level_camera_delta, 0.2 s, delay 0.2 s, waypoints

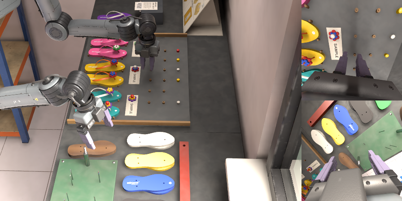R -182 1075 982, 24 97 -5, -49 8 -87, 94. L -31 1202 1487, 0 100 -1, 98 0 -21, 27. Base. Camera 2080, -1 69 73, 100 1 0

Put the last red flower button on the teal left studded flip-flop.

R500499500 L558514576501500499500 B500500500
